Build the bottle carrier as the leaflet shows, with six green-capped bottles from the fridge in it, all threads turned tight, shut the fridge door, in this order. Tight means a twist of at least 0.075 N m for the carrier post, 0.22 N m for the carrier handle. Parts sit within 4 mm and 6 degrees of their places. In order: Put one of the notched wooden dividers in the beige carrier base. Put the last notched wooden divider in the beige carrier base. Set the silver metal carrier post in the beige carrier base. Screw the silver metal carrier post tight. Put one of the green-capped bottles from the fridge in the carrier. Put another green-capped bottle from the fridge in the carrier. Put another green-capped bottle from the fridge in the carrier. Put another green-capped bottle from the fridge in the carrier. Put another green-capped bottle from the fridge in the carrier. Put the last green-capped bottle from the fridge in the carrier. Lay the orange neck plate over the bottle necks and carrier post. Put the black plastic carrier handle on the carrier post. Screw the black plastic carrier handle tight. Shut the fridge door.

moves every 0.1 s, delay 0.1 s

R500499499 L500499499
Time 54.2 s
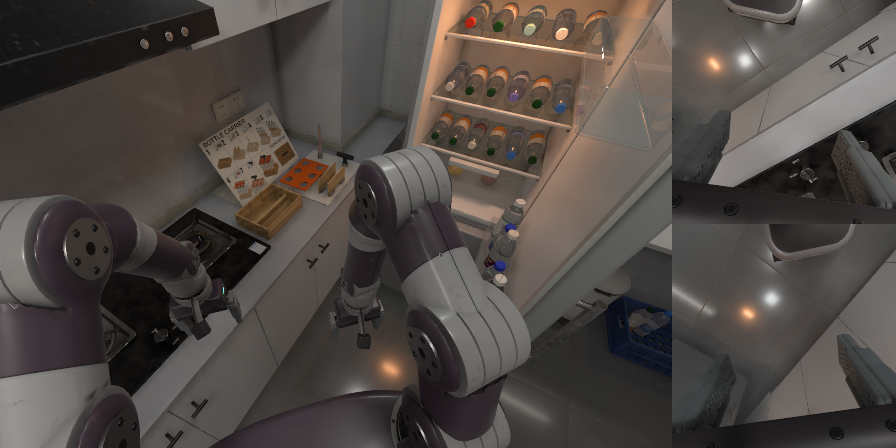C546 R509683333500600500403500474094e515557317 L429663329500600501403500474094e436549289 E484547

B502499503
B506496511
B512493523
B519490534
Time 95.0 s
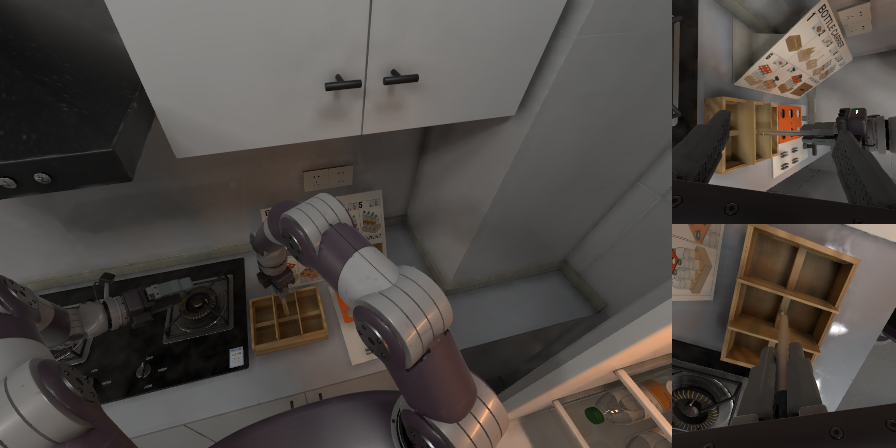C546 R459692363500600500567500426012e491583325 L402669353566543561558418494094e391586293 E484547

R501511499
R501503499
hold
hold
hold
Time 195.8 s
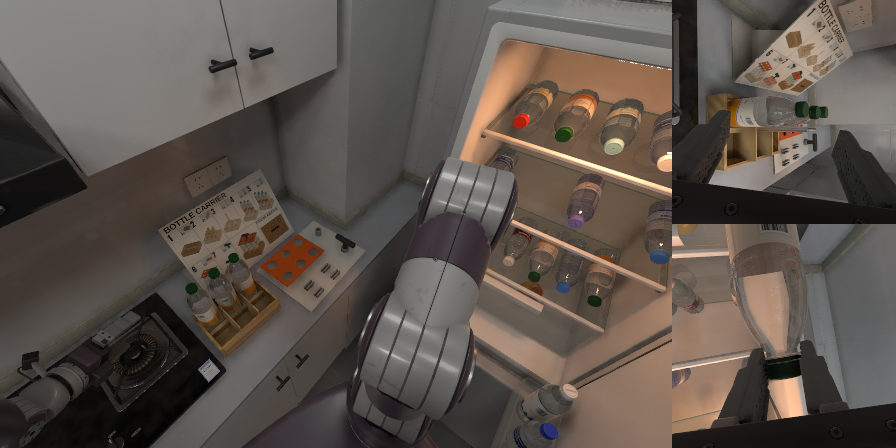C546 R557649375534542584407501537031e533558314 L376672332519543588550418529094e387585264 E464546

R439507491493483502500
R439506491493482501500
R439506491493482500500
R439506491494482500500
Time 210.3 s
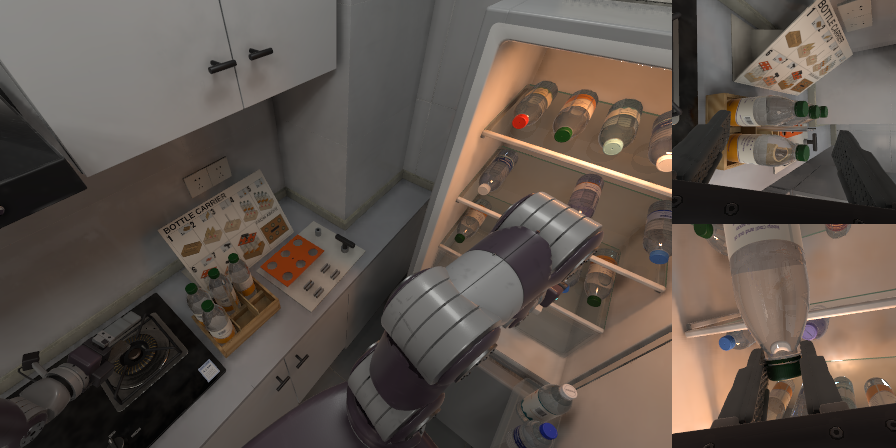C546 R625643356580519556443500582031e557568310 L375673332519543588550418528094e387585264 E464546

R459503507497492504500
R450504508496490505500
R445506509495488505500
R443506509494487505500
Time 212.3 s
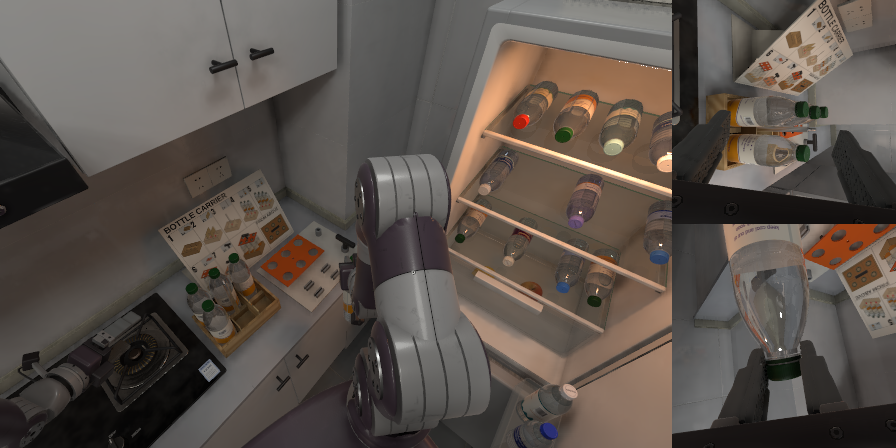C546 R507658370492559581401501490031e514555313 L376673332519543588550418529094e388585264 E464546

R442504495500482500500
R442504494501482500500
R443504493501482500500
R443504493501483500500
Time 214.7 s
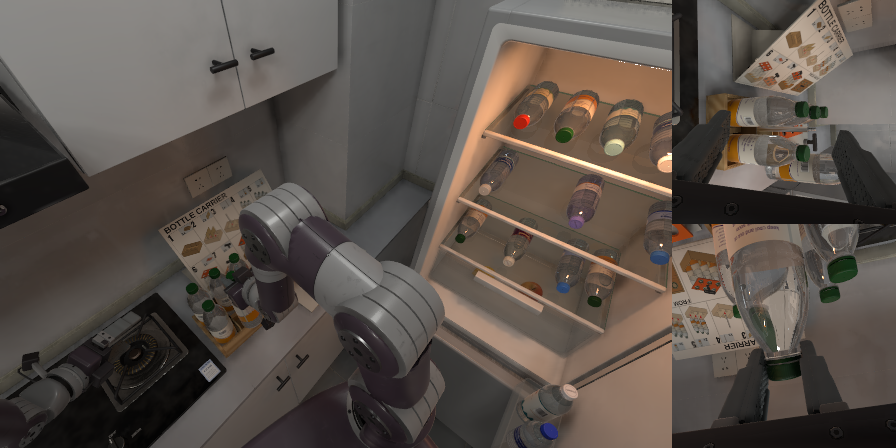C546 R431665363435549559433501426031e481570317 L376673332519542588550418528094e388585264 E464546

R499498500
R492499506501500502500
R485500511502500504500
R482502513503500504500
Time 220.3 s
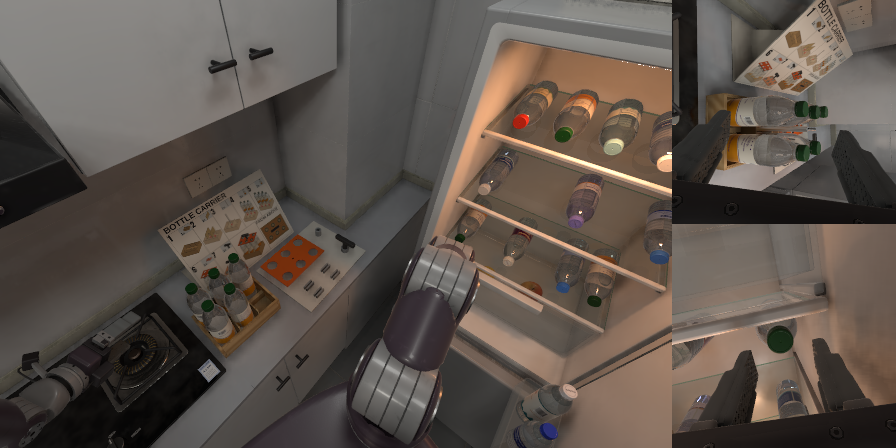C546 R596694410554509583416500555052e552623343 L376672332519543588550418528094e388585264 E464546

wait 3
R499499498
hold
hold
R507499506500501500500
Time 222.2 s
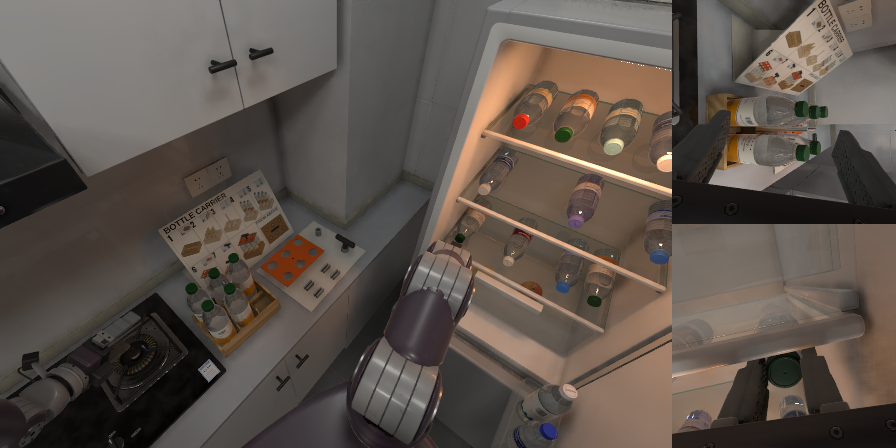C546 R605695422556509582418500557031e554629345 L376673332519543588550418528094e388585264 E464546

hold
hold
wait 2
R496488494
R493477489
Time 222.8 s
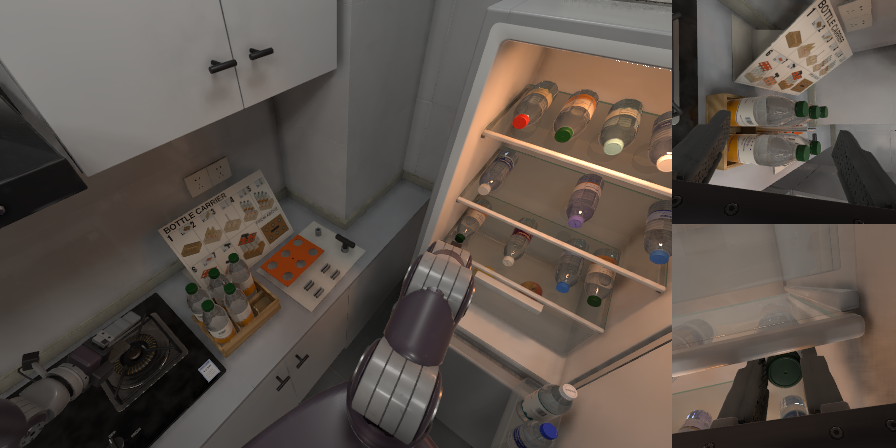C546 R605695421556509582418500557032e554629345 L376673332519543588550418528094e388585264 E464546

R490466486500499500500
R488461483500499500500
R488458482
R489458482
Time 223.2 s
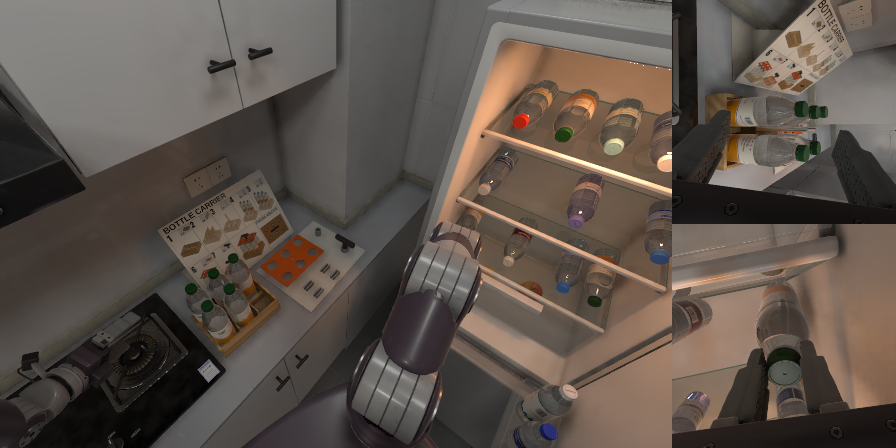C546 R600682415556512582417500556031e553614343 L375672332519543588550418528094e387585263 E464546

R489459483500500499500
R489459483500499499500
R489459483501499500500
R489459482501500500500
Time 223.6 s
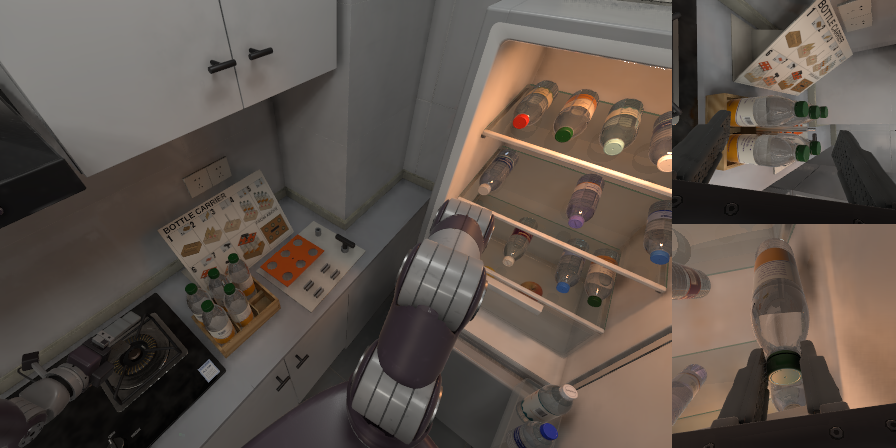C546 R595666408555514582417500555031e550595339 L375673332519543588550418528094e387585263 E464546

R488460481
R486461479500499500500
R484467476500498500500
R483472474500498500500
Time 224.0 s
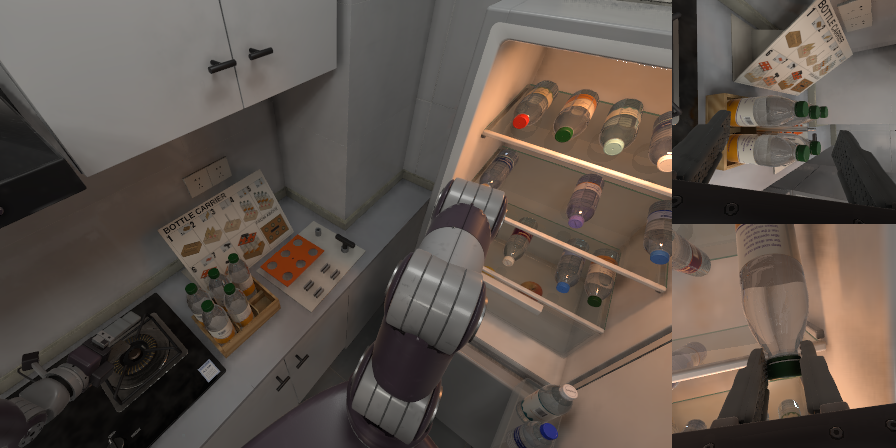C546 R589651399554518582416500555031e545578331 L375673332519543588550418528094e388585263 E464546

R486479477500499500500
R490483483501499499500
R495489491
R499493497
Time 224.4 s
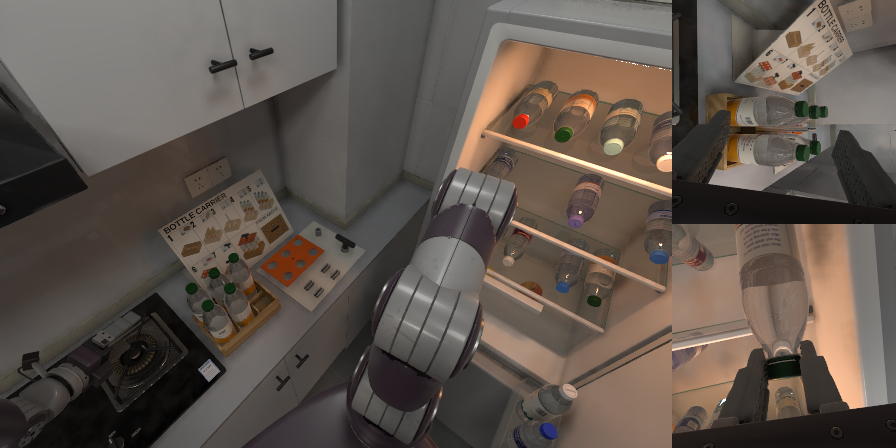C546 R583644391552520583415500553031e541568323 L376672332519543588550418528094e388585264 E464546

R500496500501500499500
R500496499
R500496498502500499500
R500496498503500499500
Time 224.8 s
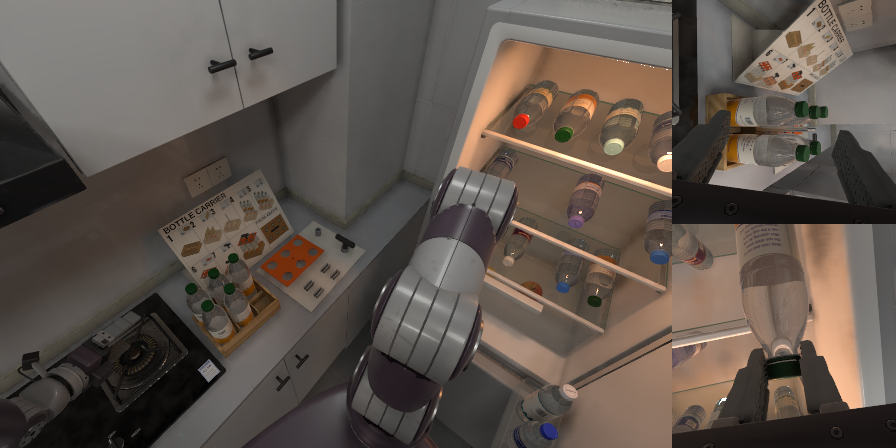C546 R583644391552520583415501553031e540567322 L376673332519543588550418529094e388585263 E464546

R500497498
hold
hold
hold
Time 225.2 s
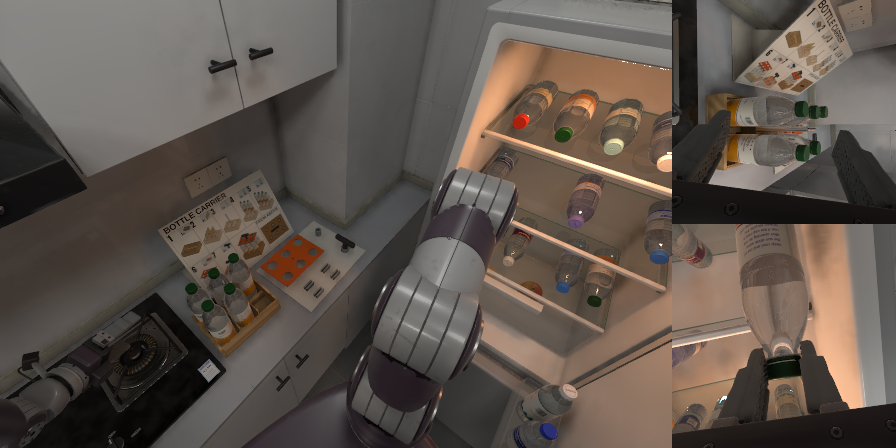C546 R583644391552519583415500553031e541568322 L376672332519543588550418529094e388585264 E464546

R500496498
R500496498502500499500
hold
R499497498
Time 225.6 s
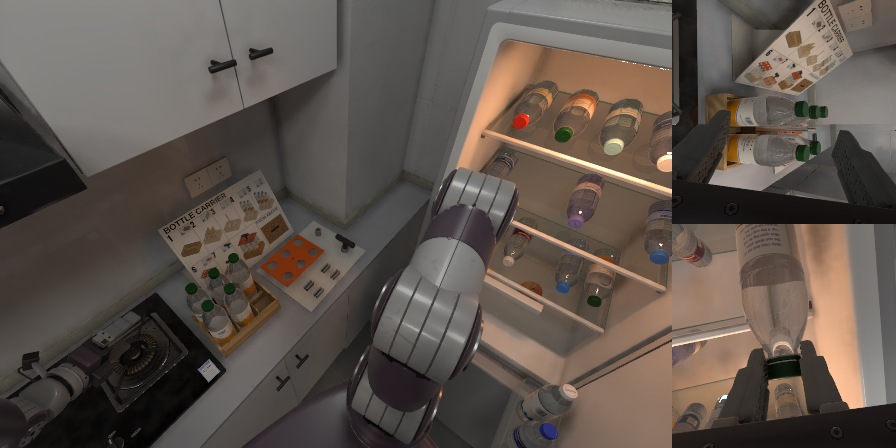C546 R583644391552519583415500553031e541567322 L376673332519543588550418528094e388585264 E464546

hold
hold
R500497498
R497499492499499500500
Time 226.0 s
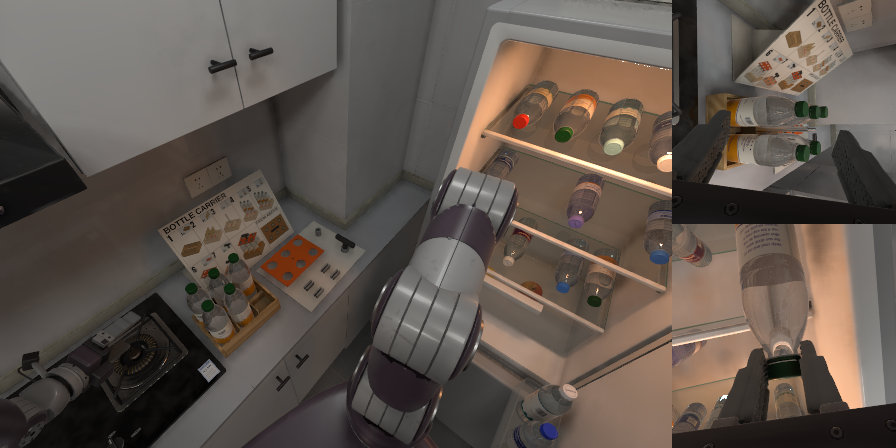C546 R583643391552519583415500553031e540567322 L376673332519543588550418529094e388585264 E464546

R490503482496498502500
R481507473492496504500
R471511467489494506500
R461512467488492506500
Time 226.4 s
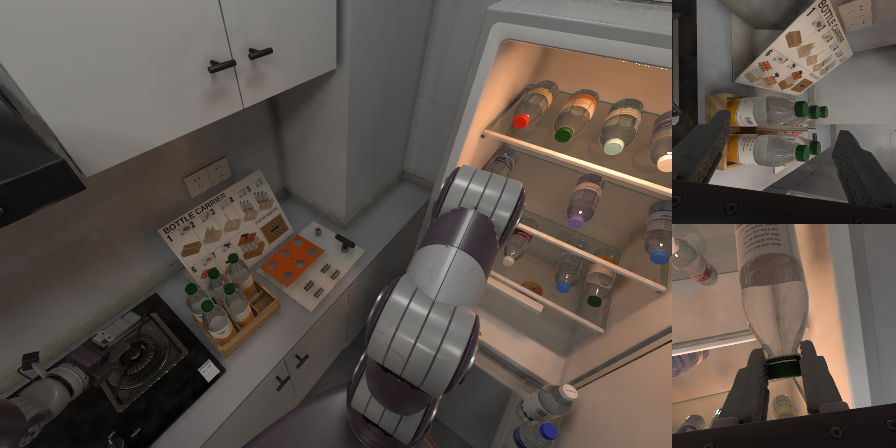C546 R577646383547530583413501549031e539564318 L375672332519543588550418529094e387585263 E464546

R453512473489490505500
R447511482490488504500
R444511488492486503500
R442509493493485502500
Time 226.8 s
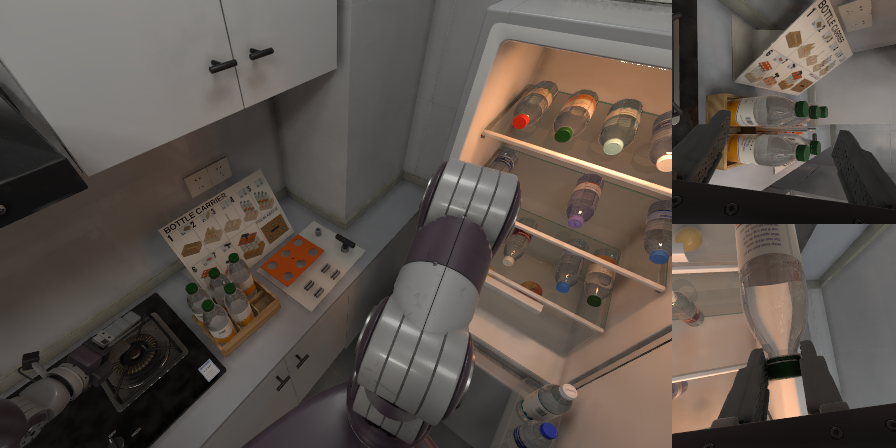C546 R556652374531549582406500535031e532557312 L376673332519543588550418528094e388585264 E464546

R441508496494484501500
R441507498495483500500
R441506498496483500500
R441505499497483500500
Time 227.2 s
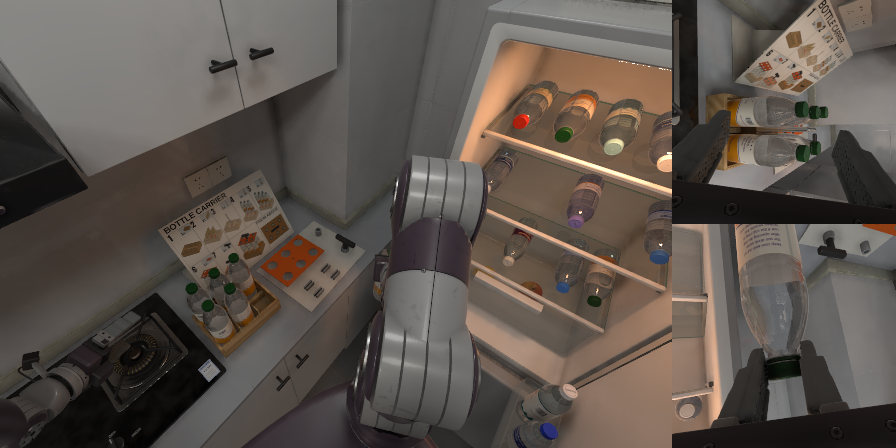C546 R531656373511557582401501512031e524555312 L376673332519543588550418529094e388585264 E464546

R441505500497483500500
R441505501498483500500
R441504500499483499500
R442503500499483499500
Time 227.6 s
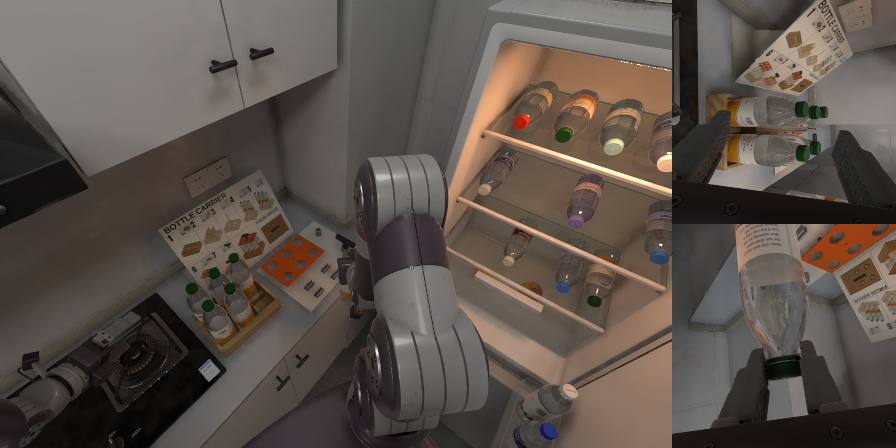C546 R506659374491560579401501488031e514556315 L376673332519543588550418529094e388585264 E464546

R442503500499483500500
R441503499500483500500
R442502499501484500500
R442502499501484500500
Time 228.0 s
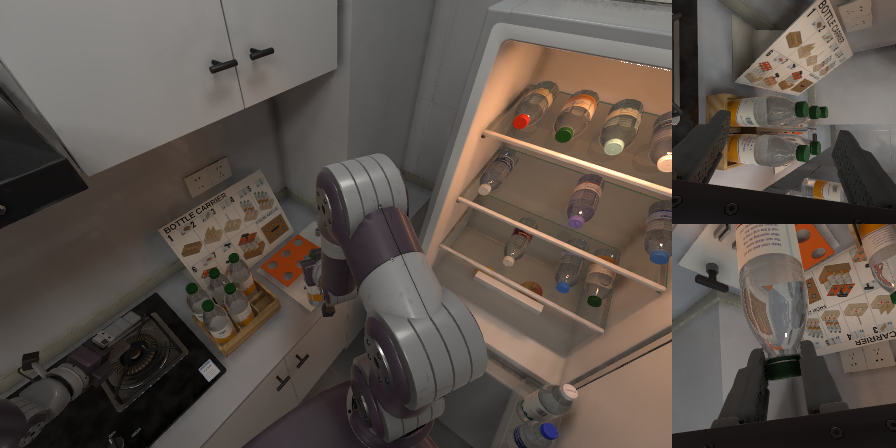C546 R481662375473561574406501465031e504558317 L376673332519543588550418529094e388585264 E464546

R442502499502484500500
R444502498502485501500
R448501497502487501500
R456500497502489501500
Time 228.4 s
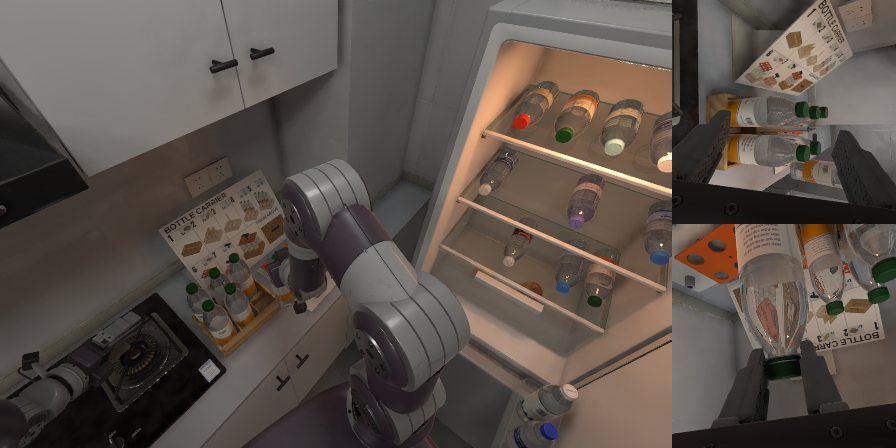C546 R456663375457560568416501445031e494562318 L376673332519543588550418529094e388585264 E464546

R467499498501491501500
R481499498501494500500
R493498499
R499498498
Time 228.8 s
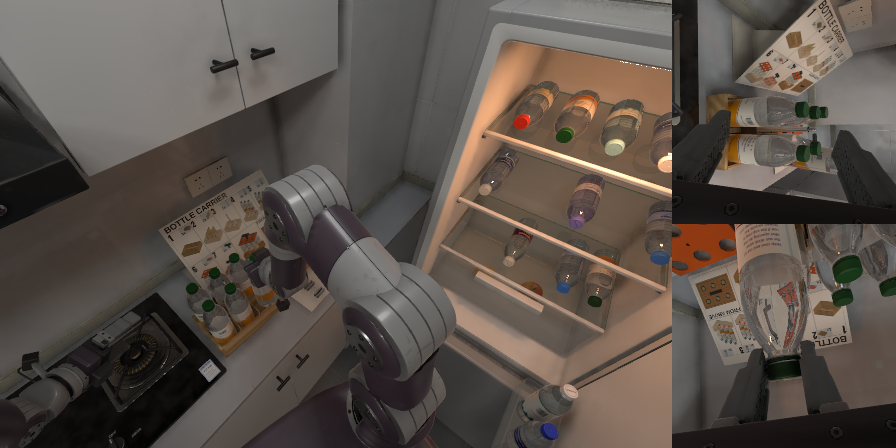C546 R444664375449559563423502437031e489565319 L376673332519543588550418528094e389585264 E464546

R501497499500500501500
hold
R501498499500500501500
hold
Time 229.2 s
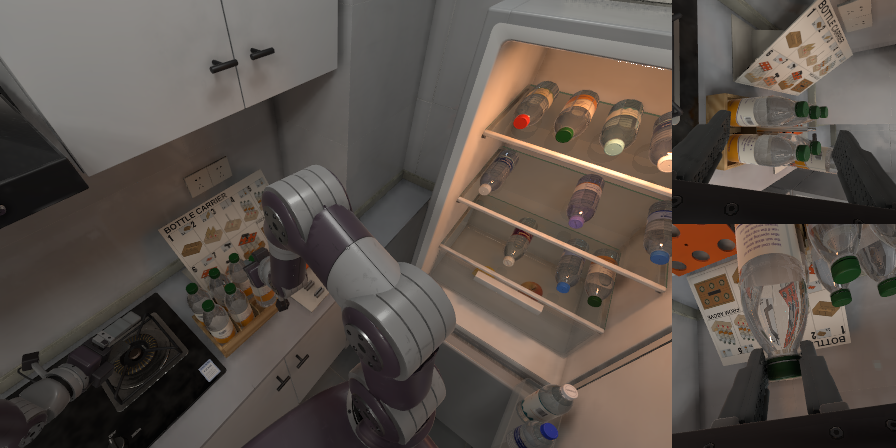C546 R443664375449559563423501437031e488565319 L376673332519542588550418528094e388585264 E464546

hold
hold
hold
R493499506499500500500
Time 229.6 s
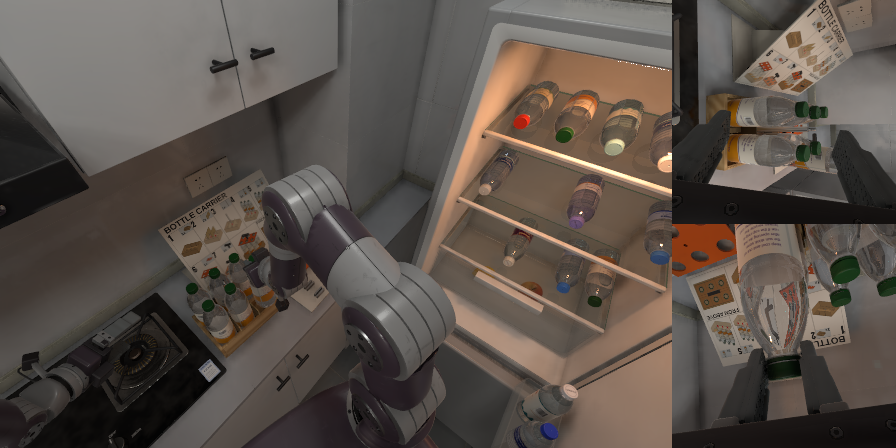C546 R443664375449559563423501437031e489565319 L376673332519542588550418528094e388585264 E464546

R485501512498500500500
R482502515499500500500
R484506514499500499500
R490514508
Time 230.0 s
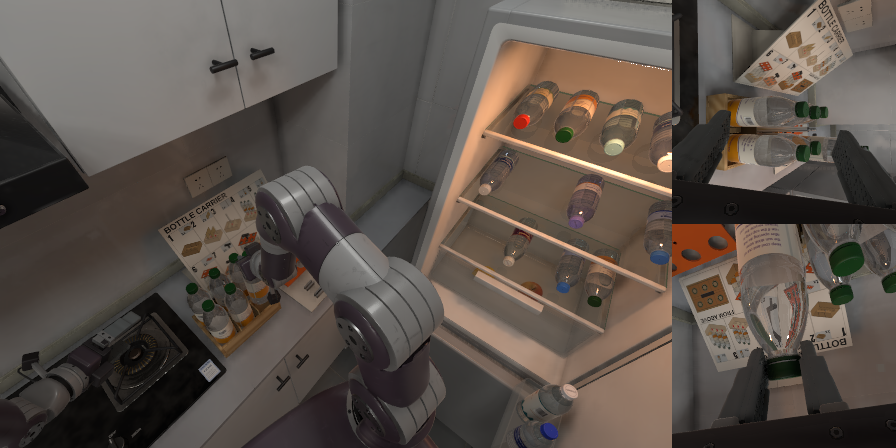C546 R437666381450561561423500437031e486567322 L376673332519543588550418529094e388585264 E464546

R497523502
R501528499
R501529498
R501527498
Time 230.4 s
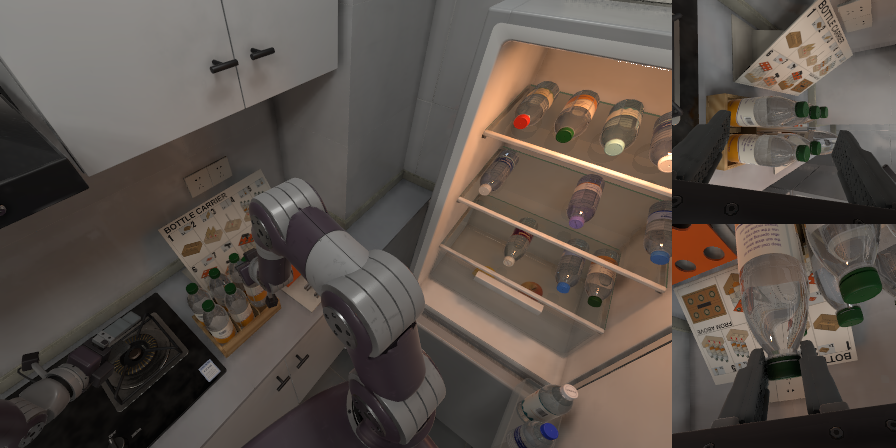C546 R435677383450561561423500437031e481575327 L376673332519543589550418528094e388585263 E464546

R502524498
R502519498
R501514499500500501500
R501507498
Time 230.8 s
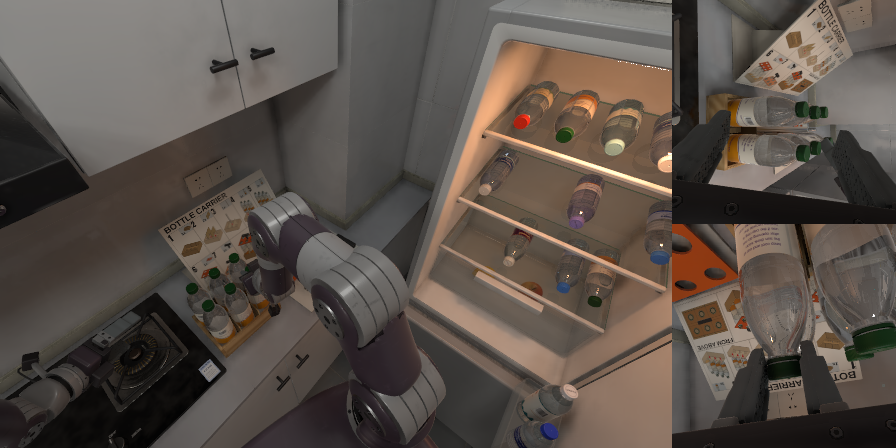C546 R435687383450561561423500437031e478585330 L376673332519543588550418528094e389585263 E464546

hold
hold
hold
hold
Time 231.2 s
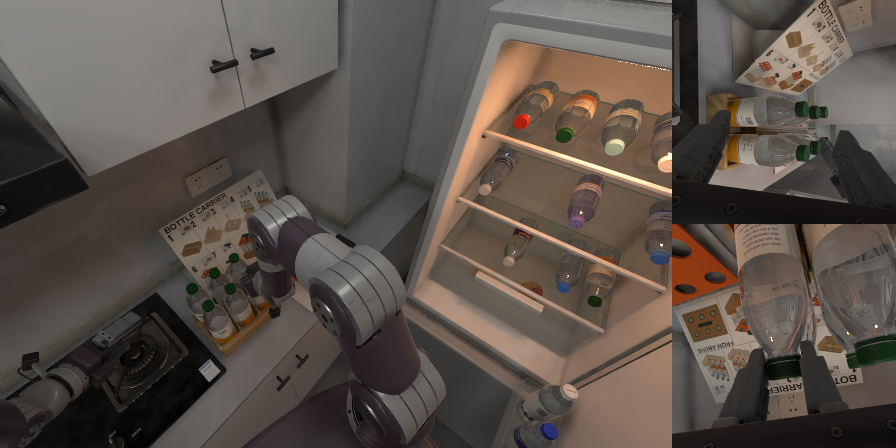C546 R435689382450561561423500437031e477587331 L376673332519542589550418528094e388585263 E464546

hold
R502499499
hold
R502500499
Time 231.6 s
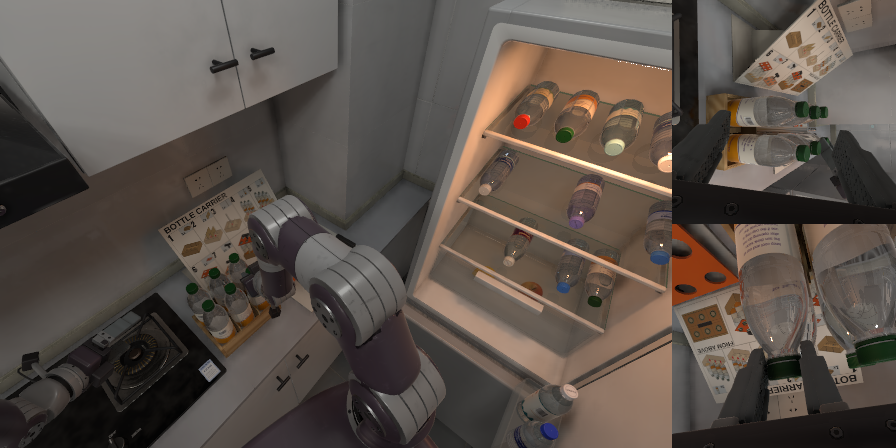C546 R435689383450561561423500437031e477587331 L376673332519542589550418528094e388585264 E464546

hold
hold
R501501500499500500521 L503500498501503497494
R502499499 L505500497502507493483
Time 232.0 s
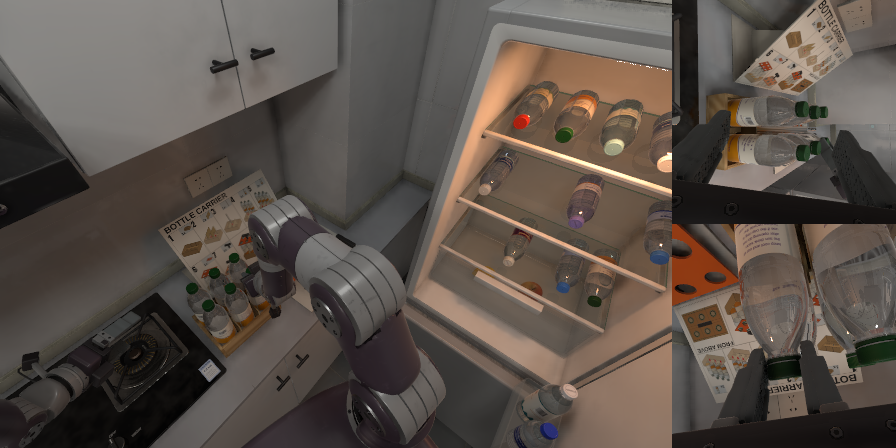C546 R435689383450561561423500437032e477587331 L376673332520542588550418528094e388585264 E464546

R504487497 L507500496502510490500
R506476493500500499500 L508501494503512488489
R505470488497499497500 L509501493503513487500
R503471484494498495500 L509501492503513486489
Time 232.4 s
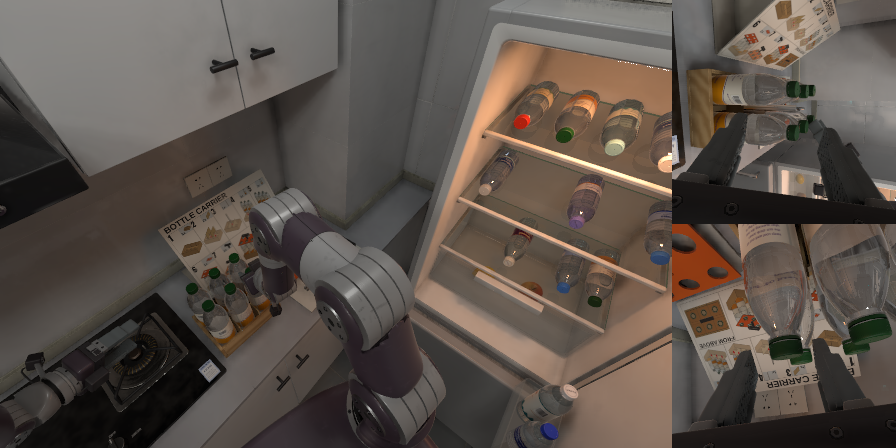C546 R437683380450563560423500436052e479582329 L379674330540534585540410518066e383591263 E464546

R499478483491497492500 L509500493503513486500
R495487482488496489517 L508500493504513487489
R493490481486495487500 L508501493504513487500
R493490480486495487536 L508501493503513486491
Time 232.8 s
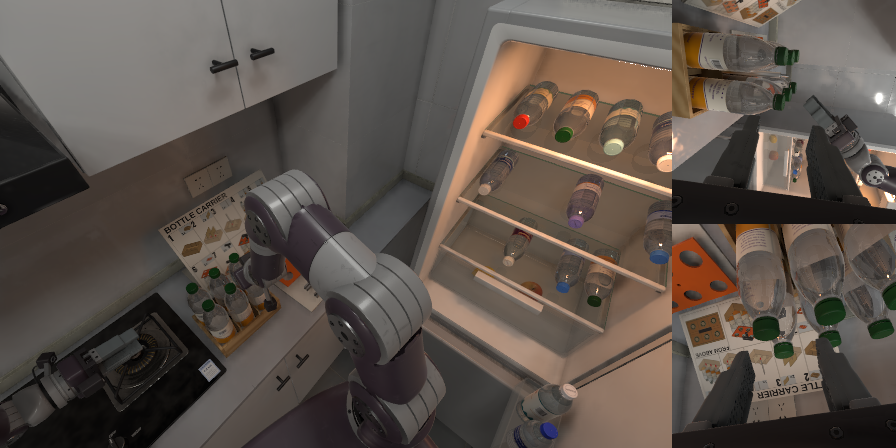C546 R435675373457577547426500433069e482569323 L382674327562520576523403507044e378602264 E464546

R493489479487495487500 L507500494503513487500
R493489477486496486500 L507499494503512488495
R493488475486498486500 L506499494502509490500
R491487473486500486500 L505499496502506493500
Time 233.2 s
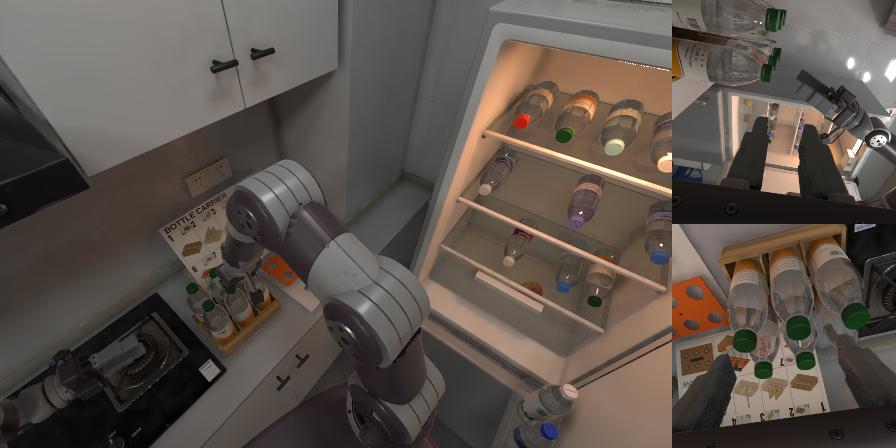C546 R432671364471592528430499428093e481563319 L385675324577504563505400501030e375616266 E464546

R491487471487503487500 L503499498
R491487469487505487500
R491487469488507488500 L501499499500500500500
R491487470489509490500
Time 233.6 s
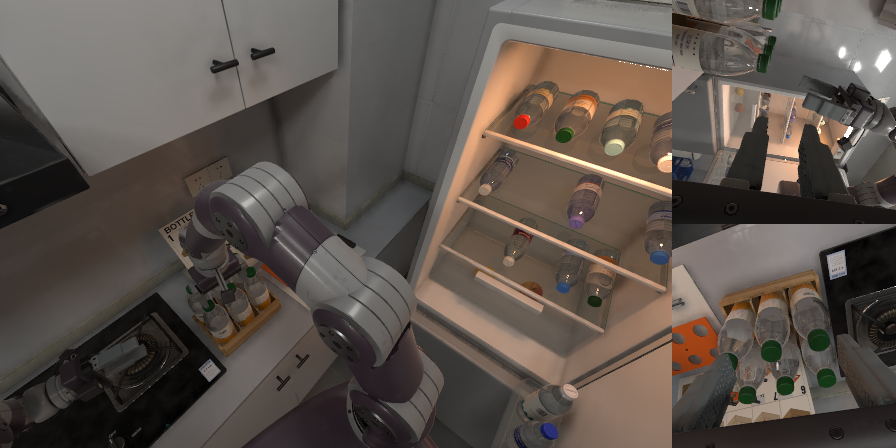C546 R427665352490599510427500432093e476561315 L385675323580500560500400500030e375621266 E464546

R493490476491508493500
R495493483494505495500
R498496491497502498500
hold
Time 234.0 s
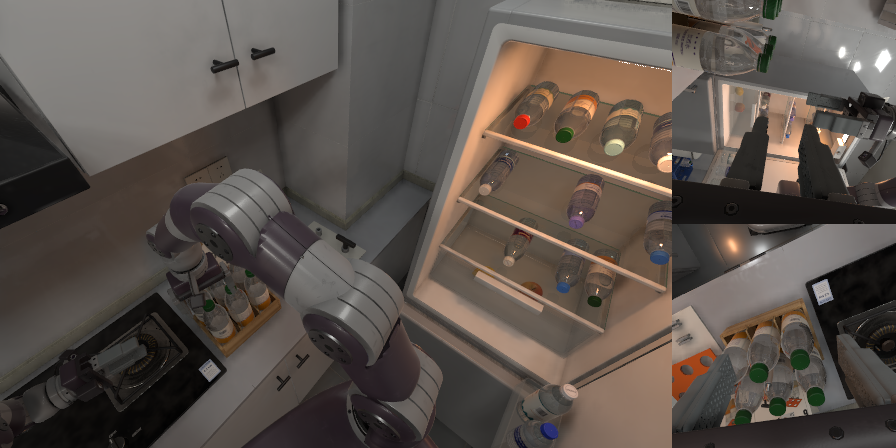C546 R424662343500600500420500440093e472562313 L385675323580500560500400500030e376621266 E464546

R502499499499500500500
hold
R501499500
hold
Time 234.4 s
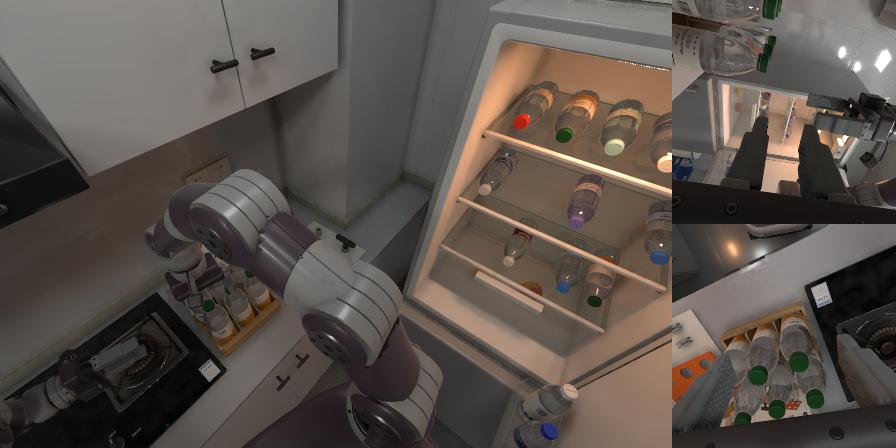C546 R424662343500600499420500440093e471562313 L385675323580500560500400500030e375621266 E464546

hold
R502499500 L503498500
L503498501
hold
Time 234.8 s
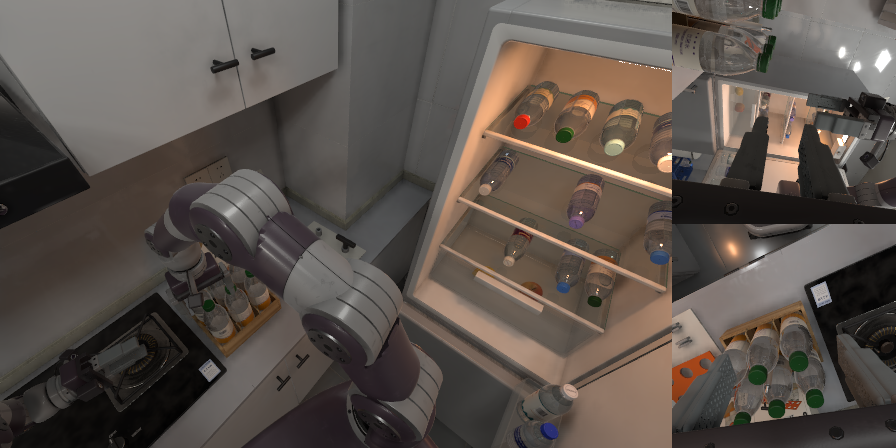C546 R424662343500600499420500440093e471562313 L386675323580500560500400500030e376621266 E464546

R502499500
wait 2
B504499505
B514497518
B526495532
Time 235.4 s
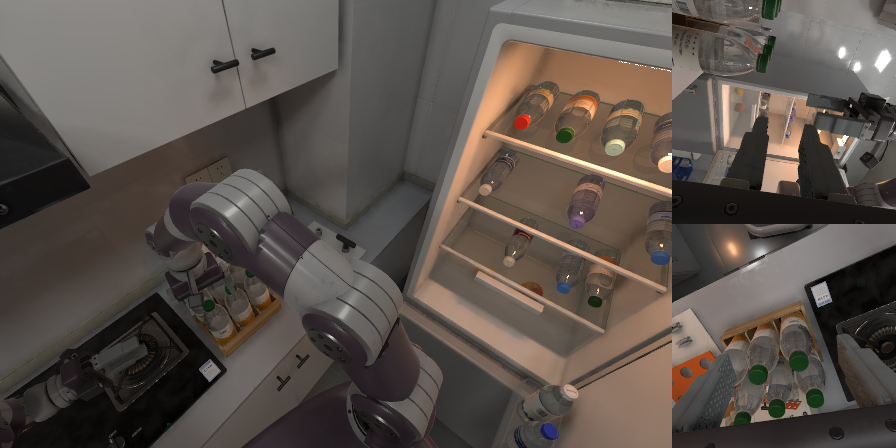C546 R424661343500600499420500440093e471562314 L385674324580500560500400500030e375621267 E464546

B532494539
B527495533
B514497517
B504493506
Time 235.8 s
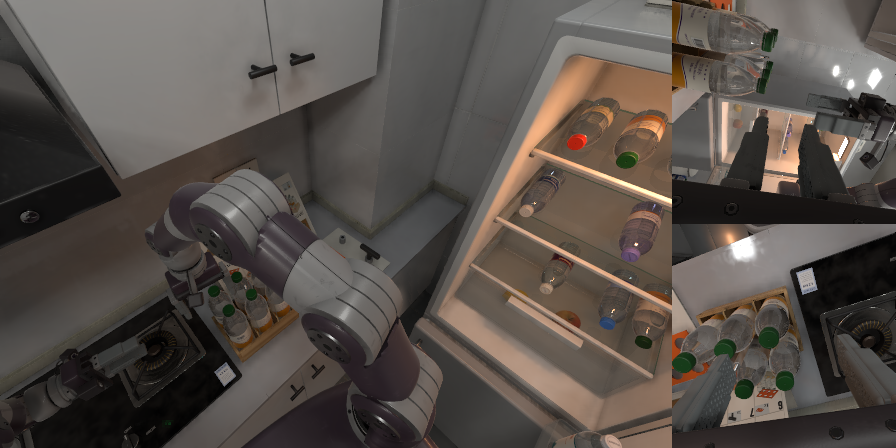C546 R424662342501600499420500440093e472562312 L386675323580500560500400500030e376621265 E464546

B502480506
L507496496 B505464511
B507452515
B509446518
